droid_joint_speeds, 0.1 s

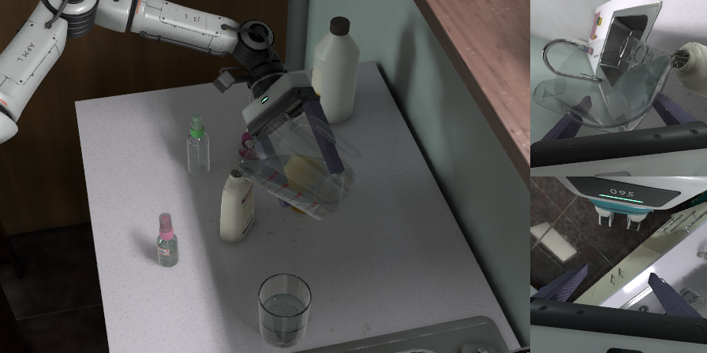R joints 149 8 -100 83 -32 97 -106, 305 17 1233, 0 0 -100, 0 100 0, 128. L joints 46 111 -69 76 0 61 -159, 417 602 1056, 79 -45 -42, -55 -19 -82, 115. Torso joints 347. Camera 903 -213 2063, -40 56 -72, 80 60 2

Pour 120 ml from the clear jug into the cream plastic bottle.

[0.01, 0.00, 0.01, 0.01, 0.01, 0.00, 0.01, 0.00, -0.02, -0.03, 0.01, -0.06, -0.05, 0.09, 0.10, 0.18, 0.000]
